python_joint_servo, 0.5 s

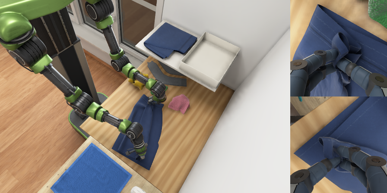R joints -12 30 67 -23 -63 -142, 700 -129 73, 0 0 -100, -93 37 0, 0, tips 0 -5 145, 12 6 147, -12 8 147. L joints -2 15 86 -14 -91 -148, 521 213 49, -40 -14 -91, 74 53 -41, 0, tips 0 5 143, 12 -9 146, -12 -8 147. Torso joints 665. Base. Camera 868 -368 1241, -30 42 -85, 76 64 5
right.servo_j([-0.209, 0.517, 1.161, -0.409, -1.097, -2.474])
right.gripper.move(0.000)
right.move_thumb(0.000, -0.005, 0.145)
right.move_index(0.012, 0.006, 0.147)
right.move_middle(-0.012, 0.008, 0.147)
left.servo_j([-0.028, 0.256, 1.507, -0.237, -1.587, -2.580])
left.gripper.move(0.000)
left.move_thumb(0.000, 0.005, 0.143)
left.move_index(0.012, -0.009, 0.146)
left.move_middle(-0.012, -0.008, 0.147)
torso.move(0.665)
base.move(0.000, 0.000, 0.000)

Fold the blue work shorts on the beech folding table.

right.servo_j([-0.212, 0.544, 1.112, -0.417, -1.103, -2.474])
right.move_thumb(0.000, 0.024, 0.125)
right.move_index(0.012, -0.021, 0.132)
right.move_middle(-0.012, -0.017, 0.133)
left.servo_j([-0.022, 0.280, 1.473, -0.228, -1.610, -2.590])
left.move_thumb(0.000, -0.021, 0.126)
left.move_index(0.012, 0.014, 0.134)
left.move_middle(-0.012, 0.017, 0.133)
torso.move(0.661)
